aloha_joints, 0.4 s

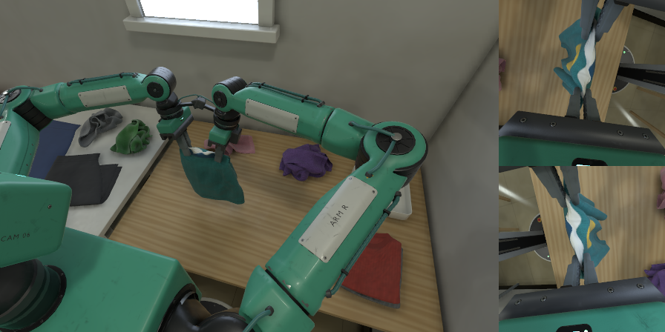R joints 105 30 -98 103 116 -78 -20, 520 -45 298, -17 22 -96, 98 1 -17, 7. L joints 96 32 -86 104 110 -87 -16, 518 57 300, -17 -21 -96, -98 -1 18, 7. Torso joints 626. Base. Camera 59 -304 871, 60 22 -77, 28 -96 -5
[1.675, 0.560, -1.500, 1.812, 1.914, -1.519, -0.280, 0.06, 1.828, 0.530, -1.702, 1.797, 2.022, -1.365, -0.343, 0.07, 0.626, 0.000, 0.000, 0.000]

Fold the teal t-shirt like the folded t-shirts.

[1.654, 0.591, -1.478, 1.933, 1.999, -1.518, -0.176, 0.06, 1.824, 0.563, -1.690, 1.916, 2.103, -1.368, -0.254, 0.06, 0.626, 0.000, 0.000, 0.000]
